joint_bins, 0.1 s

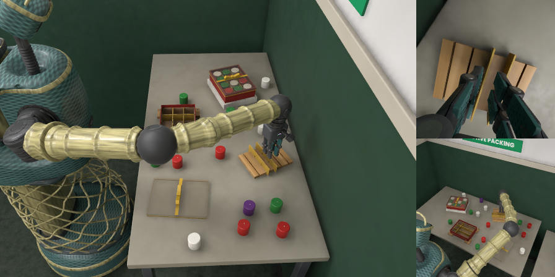R joints 109 21 63 65 -65 -80 -80, 944 -107 85, 1 0 -100, -88 -47 -1, 20. Torso joints 512. Base. Camera 698 -1057 1098, -1 71 -71, 100 2 1

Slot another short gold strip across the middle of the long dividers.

126 128 128 128 127 130 129 46 127 128 128 128
